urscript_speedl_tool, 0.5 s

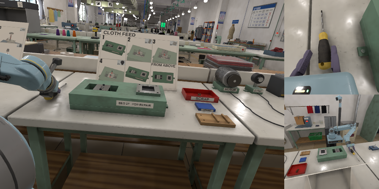R -320 267 657, -3 58 81, 100 0 4, 54. Base. Camera 298, 3 36 93, 100 -8 0

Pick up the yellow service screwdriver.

speedl(in_tool([-0.024, -0.010, 0.019, 0.00, 0.00, 0.00]), a=5)
rq_move(62)
set_base([0.000, 0.000, 0.000])
